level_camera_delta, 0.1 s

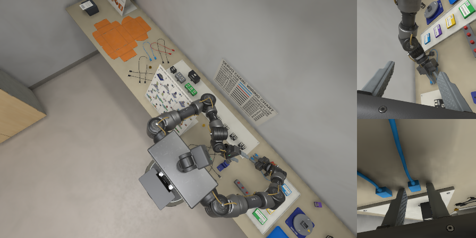R 698 1489 188, -39 75 54, -81 0 -58, 33. L 473 1161 142, 84 42 -34, -49 85 -17, 72. Base. Camera 2284, 6 94 32, 100 -6 0

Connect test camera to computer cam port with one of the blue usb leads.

R500501500500501500467 L501500500500500500500 B500500500
